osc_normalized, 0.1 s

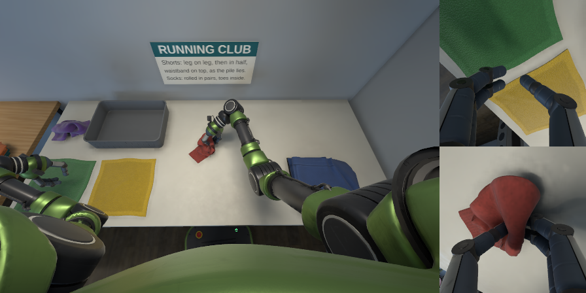R 558 -6 832, -11 26 -96, 36 -89 -29, 7, tips 0 -11 142, 12 13 145, -12 13 145. L 407 635 928, 0 0 -100, 72 -69 0, 20, tips 0 19 145, 12 -18 147, -12 -18 147. Base. Camera 99 -5 1619, 48 -6 -88, -11 -99 0

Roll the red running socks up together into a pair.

[-0.004, 0.009, 0.028, -0.089, -0.032, 0.018, 1.00, 0.000, 0.000, 0.000, 0.000, 0.000, 0.000, 0.000, 0.000, 0.000, 0.000, 0.000, 0.000, 0.000, 0.000, 0.000, 0.69, 0.000, 0.000, 0.000, 0.000, 0.000, 0.000, 0.000, 0.000, 0.000, 0.000, 0.000, 0.000]
